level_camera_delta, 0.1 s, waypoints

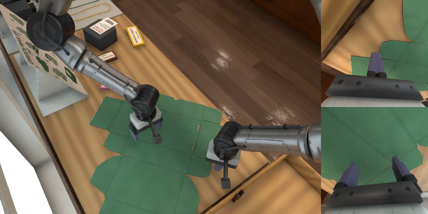R -35 806 498, -1 100 0, -84 0 -55, 84. L 208 805 366, 0 100 1, -96 0 29, 0. Base. Camera 858, 2 80 60, 100 -2 0

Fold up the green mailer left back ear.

R500500499499500499510 L500500500500501500500 B500500500
